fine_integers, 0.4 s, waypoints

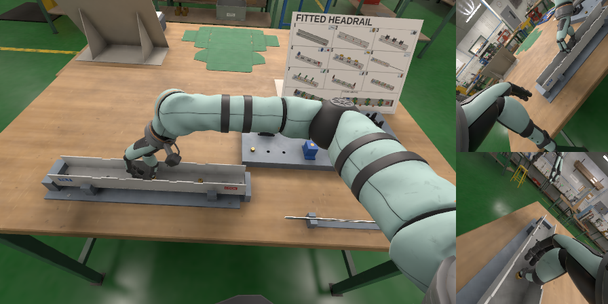R 484 55 25, -8 3 -100, 34 94 0, 14, tips 13 26 104, 20 53 105, 5 53 105. L 423 337 133, 0 0 -100, -90 43 0, 81, tips 13 10 103, 18 -89 104, 3 -90 105. Base. Head -18 42. Camera 145 -25 465, 61 -23 -76, -30 -95 4
48392,5509,2454,-5255,-30117,-212,1369,1305,2646,10391,2021,5294,10501,491,5256,10493,42265,33722,13308,-16805,26503,29,8060,1271,1036,10330,1782,-8902,10426,347,-8952,10525,0,0,0,-3128,7293

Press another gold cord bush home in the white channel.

48476,5575,1195,-5254,-30109,-194,1522,1227,2462,10478,2020,5303,10500,489,5264,10490,42319,33761,13249,-16816,26518,26,8060,1271,1032,10331,1783,-8902,10427,347,-8951,10525,-1,2,0,-3126,7293
